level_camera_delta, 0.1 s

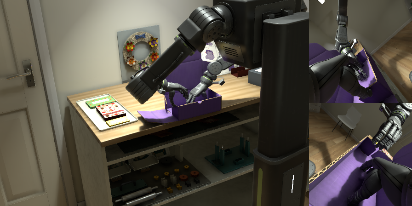R 166 744 1640, -2 100 0, -91 -2 -41, 76, tips 12 -5 104, 18 83 105, 4 84 105, -10 83 102, -23 83 89. L 75 675 1563, 27 95 14, -84 30 -45, 61, tips 12 -2 104, 18 -76 105, 3 -76 105, -10 -77 103, -23 -78 91. Base. Camera 1597, -3 40 92, 100 7 0

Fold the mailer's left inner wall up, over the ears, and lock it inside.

R503506500500500497485t502501500i499501500m500492501r500499500l500501499 L502516503499500501499t500500500i500499500m500500500r500500500l500500500 B500500500
